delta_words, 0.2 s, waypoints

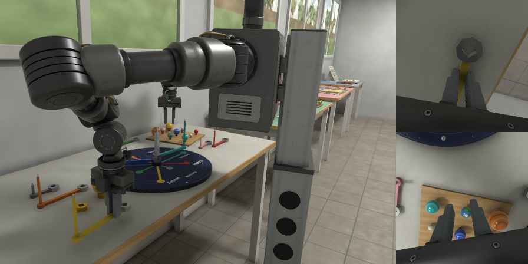R -130 347 1475, 0 100 0, -100 0 -6, 26. L -212 427 736, 0 100 1, 88 0 -47, 11. Base. Camera 469, 1 26 97, 100 -3 0

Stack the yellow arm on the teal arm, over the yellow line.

R down 1 away 1 tipaway 0 L right 10 up 33 away 53 ccw 5 close 11 B500500500
